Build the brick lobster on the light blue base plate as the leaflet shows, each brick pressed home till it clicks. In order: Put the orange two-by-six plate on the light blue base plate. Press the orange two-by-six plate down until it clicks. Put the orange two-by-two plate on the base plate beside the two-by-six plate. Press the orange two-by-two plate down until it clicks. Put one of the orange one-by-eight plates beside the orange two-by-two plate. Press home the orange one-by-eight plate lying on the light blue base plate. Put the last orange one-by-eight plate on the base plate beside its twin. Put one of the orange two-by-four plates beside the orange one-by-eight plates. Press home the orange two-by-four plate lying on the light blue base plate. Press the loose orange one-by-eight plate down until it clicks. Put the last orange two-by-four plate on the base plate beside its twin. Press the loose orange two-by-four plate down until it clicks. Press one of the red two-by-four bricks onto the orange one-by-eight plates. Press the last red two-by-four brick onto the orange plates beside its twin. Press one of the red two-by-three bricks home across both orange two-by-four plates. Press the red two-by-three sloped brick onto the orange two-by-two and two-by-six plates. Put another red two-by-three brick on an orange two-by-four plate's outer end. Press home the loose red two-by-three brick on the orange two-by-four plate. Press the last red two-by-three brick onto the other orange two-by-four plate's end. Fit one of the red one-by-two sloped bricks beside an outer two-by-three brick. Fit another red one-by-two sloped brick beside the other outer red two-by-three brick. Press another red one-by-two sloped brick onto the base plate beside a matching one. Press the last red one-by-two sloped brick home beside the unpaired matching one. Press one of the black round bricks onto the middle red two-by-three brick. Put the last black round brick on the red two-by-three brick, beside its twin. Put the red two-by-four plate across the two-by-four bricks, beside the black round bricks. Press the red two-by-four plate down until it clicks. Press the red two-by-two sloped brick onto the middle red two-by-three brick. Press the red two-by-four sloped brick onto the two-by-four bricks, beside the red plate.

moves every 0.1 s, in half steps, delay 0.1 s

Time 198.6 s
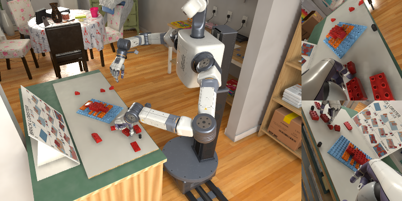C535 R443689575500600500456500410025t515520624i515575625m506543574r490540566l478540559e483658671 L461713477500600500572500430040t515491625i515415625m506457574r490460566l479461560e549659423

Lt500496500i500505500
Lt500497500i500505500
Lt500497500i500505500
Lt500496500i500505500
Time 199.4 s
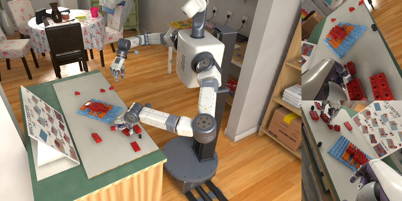C535 R443689575500600500456500410025t515520624i515575625m506543574r490540566l478540559e483658671 L461713477500600500572500430029t515485624i515425626m506457574r490460566l479461560e549659423

L500498500t501481497i502519496
L500484500m500500497r500500497l501500497
L500468500t501480497i502519496m500500497r500500497
L500464500m500500497r500500497l500500498
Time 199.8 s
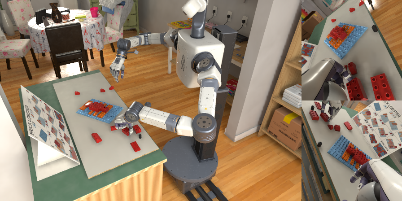C535 R443689575500600500456500410025t515520624i515575625m506543574r490540566l478540559e483658671 L461711477500600500572500430027t515484624i515427625m506457571r490460562l479461556e549659423

L500470500m500500497r500500497l500500498
L500482500
Li502519495m500500497r500499497l500499498
hold
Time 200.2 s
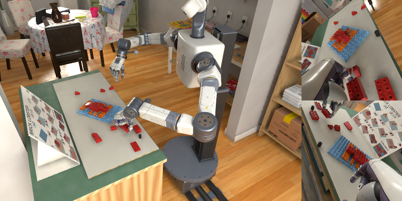C535 R443689575500600500456500410025t515520624i515575625m506543574r490540566l478540559e483658671 L461706477500600500572500430027t515483624i516427626m506457567r491460559l479460554e549657422

Lm500500497l500499498
L499498502500502500500m500499498r499499499
L495488514500510500500
L487478528500520500500t502480496m500499499r499499499l500499499
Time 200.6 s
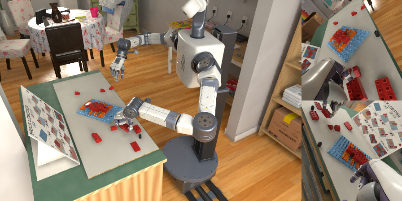C535 R443689575500600500456500410025t515520624i515575625m506543574r490540566l478540559e483658671 L461705478500600500571500429027t515484624i516427625m506456564r490459557l479459552e549657422

L474476557500540500500
L464480582500560500500
L456484599501570502500r500498499
L454488606502572501500e379514568
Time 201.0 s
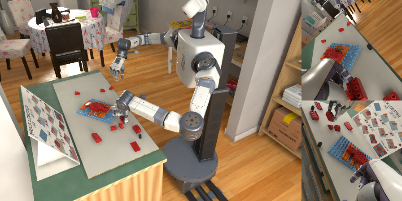C535 R443689575500600501456501410025t515520624i515575625m506543574r490540566l478540559e483658671 L455701491500600500543500410027t515484624i516427625m506455563r490458556l478458551e536660427

L454494606502572499500e377504581
R500500500 L454496606500572500500
L454500606500568500500
L458502598501560502500
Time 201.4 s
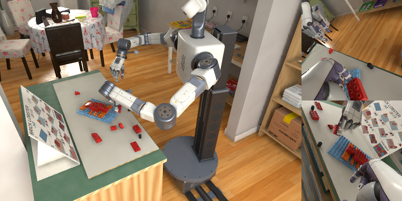C535 R443689575500600501456501410025t515520624i515575625m506543574r490540566l478540559e483658671 L445699514500600501491501400027t515484624i516427625m506455563r490457556l478458551e510662445

L466506582501546502500
L472506566500532500500
L482512540500518500500
L491516521
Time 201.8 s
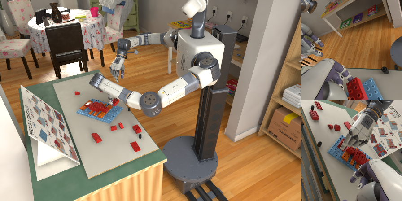C535 R443689575500600500456501410025t515520624i515575625m506543574r490540566l478540559e483658671 L438701531501600502461502408027t515484624i516427625m506455563r490457556l478458551e494660466

L498512507
L498504501
hold
hold
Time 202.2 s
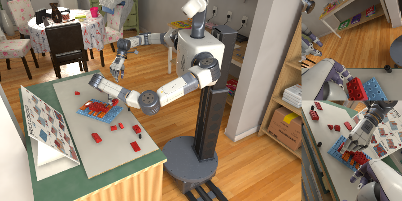C535 R443689575500600500456500410025t515520624i515575625m506543574r490540566l478540559e483658671 L437703532500600502460502409027t515484624i516427625m506455563r490457556l478458551e493661470

L501500504
L500502506499502498500
L500516506
L499528502
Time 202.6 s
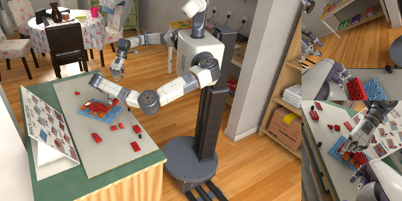C535 R443689575500600500456500410025t515520624i515575625m506543574r490540566l478540559e483658671 L437703533501600501459502409027t515484624i516427625m506455563r490457556l478458551e492661470

L500532500
L499526498
L498518501
L497508503
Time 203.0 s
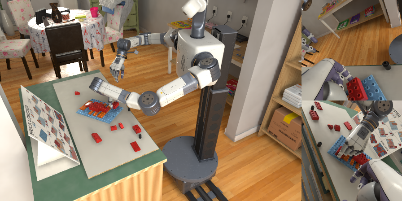C535 R443689575500600500456500410025t515520624i515575625m506543574r490540566l478540559e483658671 L437709533501600501459502409027t515484624i516427625m506455563r490457556l478458551e493663472

L499504502e496494501
L500504500
L499504498
L500506500
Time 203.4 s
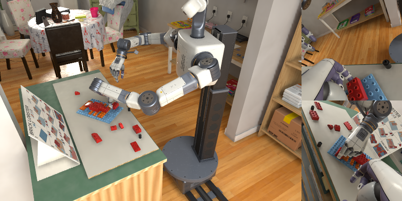C535 R443689575500600500456500410025t515520624i515575625m506543574r490540566l478540559e483658671 L437710533501600501459502409027t515484624i516427625m506455563r490457556l478458551e493663472

hold
hold
hold
L500510500t503471493i503527492
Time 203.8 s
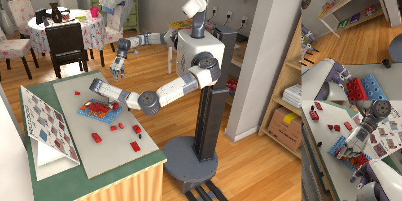C535 R443689575500600500456500410025t515520624i515575625m506543574r490540566l478540559e483658671 L437711533501600501459502409027t515484624i516427625m506455563r490457556l478458551e493663472

L500518500t504467491i504531490
L500524500t504466490i504531489
L502530499i503532489
L502536499t502467491i503532489
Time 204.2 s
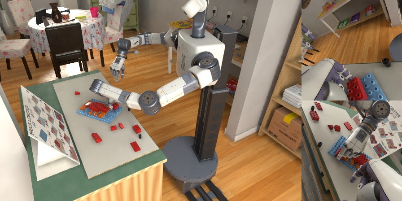C535 R443688575500600500456500410025t515520624i515575625m506543574r490540566l478540559e483658671 L437712533501600502459502409027t516483624i516427625m506455563r490457556l478458551e493664473

L500542500498500499500
L500544500
L499544498497500497500
L499542498
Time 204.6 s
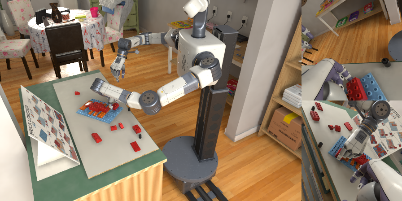C535 R444688575500600500456500410025t515520624i515575625m506543574r490540566l478540559e483658671 L437712534499600499459499409027t515484624i516428625m506455563r490457556l478458551e493664473

hold
hold
L499548496505500495500
L499552496509500494500
L499554496508500492500
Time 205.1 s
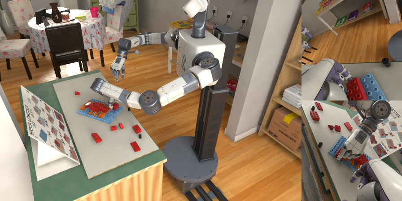C535 R444688575500600500456500410025t515520624i515575625m506543574r490540566l478540559e483658671 L437712534499600498459498409027t516484624i516428625m506455563r490457556l478458551e493664473

L499554496508500492500
hold
hold
hold
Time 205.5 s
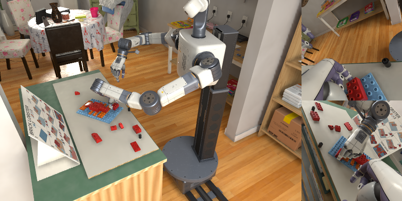C535 R444688575500600500456500410025t515520624i515575625m506543574r490540566l478540559e483658671 L437712534499600500459500409027t515484624i516428625m506455563r490457556l478458551e493664473

L499528496t501482497i501516496
L499506496t501500500i500501500
L497500497t501502500i501498500
L499498498t500505500i501497500
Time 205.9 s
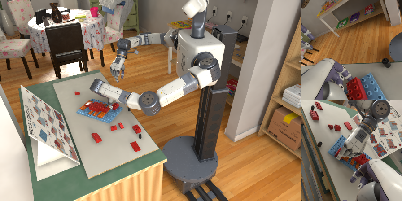C535 R443689575500600500456500410025t515520624i515575625m506543574r490540566l478540559e483658671 L437712533501600501459501409029t516485624i515426625m506455563r490457556l478458551e493664473

L501488498t499508500i500493500m500501503r500501502l500501501
L500478500i499493500m500500506r500504504l500500503
L498474501t500501501i499495500m500500506r500501505l500501503
L500478500t500498501m500500506r500501503l501502506
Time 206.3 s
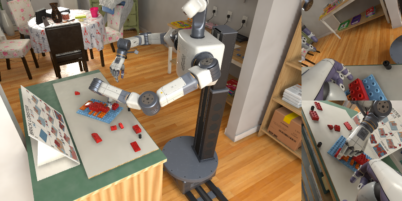C535 R443688575500600500456500410025t515520624i515575625m506543574r490540566l478540559e483658671 L437709533502600503459503409039t515491624i515418625m506456567r490459559l478459553e493664472

L500488500m500501505r500499504
L500496500r500500504l500500503
Lm500500502l500500502
Lr500500502
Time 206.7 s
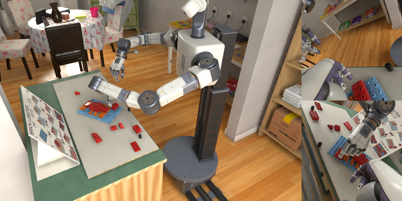C535 R443689575500600500456500410025t515520624i515575625m506543574r490540566l478540559e483658671 L437706533502600503459504409037t515489625i515418625m506457573r490459564l478460558e492662472

Lt500495500i500506500m500500501r500501502
Lt500489500i500512500
Lt500489500i500512500
L500500500t500490500i500512500
Lt500490500i500512500
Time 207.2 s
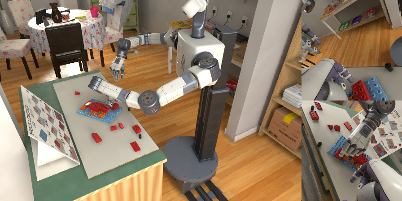C535 R443689575500600500456500410025t515520624i515575625m506543574r490540566l478540559e483658671 L437706533502600503459504409023t515480625i515428625m506457574r490460566l478461559e492662472

L500498500498500501500t500490500i501512500
Lt500489500i501506500
L500498500499502502500t500496500i501504500
L500498500499502502500t500495500i500502500e499492496
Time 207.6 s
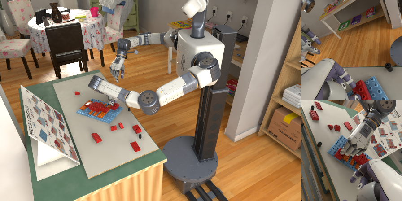C535 R443689575500600500456500410025t515520624i515575625m506543574r490540566l478540559e483658671 L437706533502600502459503409004t515468625i516441626m506457574r490460566l478461559e492662472

Lt501494498i501508498m500500499r500500499
L499498498498500501500t500498500i500501500m500499500r500500501
Lm500500501r500500501
Lm500500501
